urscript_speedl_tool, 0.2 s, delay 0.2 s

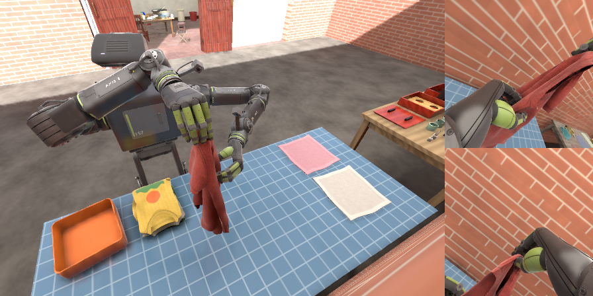R -38 294 360, 33 82 -47, 48 -57 -67, 0, tips 15 39 125, 22 50 126, 5 47 126, -13 47 122, -27 49 109. L -26 470 402, -80 17 -57, -58 -1 82, 16, tips 16 -32 125, 21 -64 125, 4 -63 126, -12 -58 122, -27 -60 109. Base. Camera 1607, 0 68 74, 100 0 0

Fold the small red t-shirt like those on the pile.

speedl(in_tool([0.000, 0.000, 0.000, 0.00, 0.00, 0.00]), a=5) # right
rq_move(255) # right
set_thumb([0.000, 0.000, 0.000]) # right
set_index([0.000, 0.000, 0.000]) # right
set_middle([0.000, 0.000, 0.000]) # right
set_ring([0.000, 0.000, 0.000]) # right
set_little([0.000, 0.000, 0.000]) # right
speedl(in_tool([0.000, 0.000, 0.000, 0.00, 0.00, 0.00]), a=5) # left
rq_move(218) # left
set_thumb([0.000, 0.000, 0.000]) # left
set_index([0.000, 0.007, 0.000]) # left
set_middle([0.000, 0.000, 0.000]) # left
set_ring([0.000, 0.008, 0.000]) # left
set_little([0.000, 0.000, 0.000]) # left
set_base([0.000, 0.000, 0.00])
